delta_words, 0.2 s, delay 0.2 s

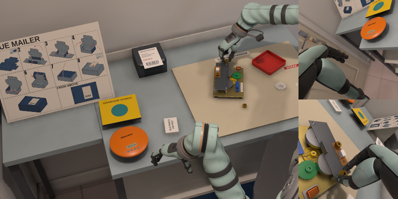R 209 1146 1312, 0 100 0, -95 0 -31, 4, tips 13 27 104, 13 50 105, 6 37 53. L -16 1028 740, 0 100 0, 92 0 -40, 81, tips 13 10 103, 18 -89 104, 3 -89 105. Base. Camera 1222, -6 71 70, 100 8 0

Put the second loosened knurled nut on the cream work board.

R left 15 up 11 cw 13 close 4t500510497i502489496m500500500 L right 0 tipaway 0 B500500500
